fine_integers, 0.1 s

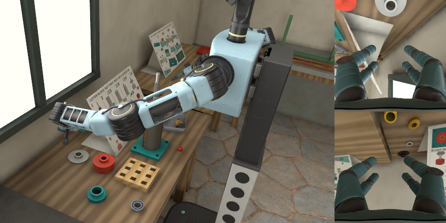R 374 -431 189, 67 -10 -73, 15 99 0, 50, tips 19 -33 131, 19 33 131, -19 33 131, -19 -33 131. L 591 222 180, 24 -64 -73, 94 35 0, 52, tips 19 34 131, 19 -34 131, -19 -33 131, -19 34 131. Base. Camera -81 1073 954, 26 -80 -53, -92 -37 11
37388,-43075,18854,1848,23854,-696,4963,1858,-3279,13132,1857,3304,13127,-1857,3265,13098,-1857,-3264,13074,59129,22151,17953,14053,20342,-5507,5164,1857,3367,13101,1857,-3416,13121,-1857,-3338,13070,-1857,3365,13080,0,0,0

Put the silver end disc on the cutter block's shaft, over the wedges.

37397,-43062,15691,1841,23854,-693,4993,1858,-3292,13134,1857,3326,13130,-1857,3282,13101,-1857,-3284,13077,59144,22117,14793,14053,20337,-5517,5184,1857,3364,13095,1857,-3448,13124,-1857,-3318,13076,-1857,3378,13061,-4,11,1
